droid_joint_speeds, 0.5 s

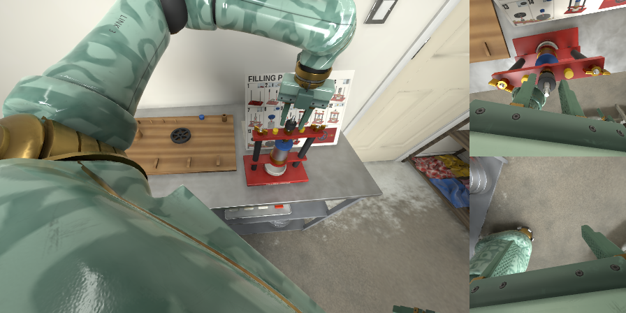R joints 21 67 -48 94 83 -72 43, 351 -449 722, 0 0 -100, 0 -100 0, 110. L joints 116 32 -106 99 136 -98 116, 482 135 1056, -1 -1 -100, 38 -93 0, 39. Torso joints 333. Base. Head 40 55. Camera 123 46 1359, 44 37 -82, 64 -77 0

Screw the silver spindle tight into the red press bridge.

[0.00, 0.00, 0.00, 0.00, 0.00, 0.00, 0.00, 0.00, -0.06, 0.02, 0.08, -0.01, 0.00, -0.07, -0.32, 0.86, 0.000, 0.000, 0.000, 0.000, 0.00, 0.00]
